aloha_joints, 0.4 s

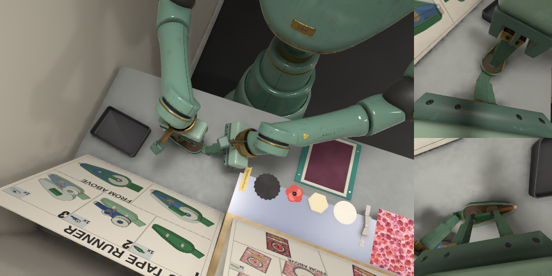R joints 40 14 -43 74 73 -117 70, 480 -138 38, 0 1 -100, 8 -100 -1, 47. L joints 36 9 -59 71 63 -51 -11, 476 -65 19, 28 -62 -73, -91 -41 0, 0. Torso joints 456. Base. Camera 642 27 746, -25 -16 -95, -50 87 -1
[0.630, 0.160, -1.029, 1.245, 1.097, -0.893, -0.192, 0.00, 0.690, 0.236, -0.756, 1.300, 1.276, -2.041, 1.226, 0.43, 0.456, 0.000, 0.000, 0.000]

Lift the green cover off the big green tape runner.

[0.631, 0.147, -1.035, 1.208, 1.099, -0.890, -0.206, 0.00, 0.692, 0.237, -0.755, 1.298, 1.275, -2.040, 1.225, 0.21, 0.456, 0.000, 0.000, 0.000]
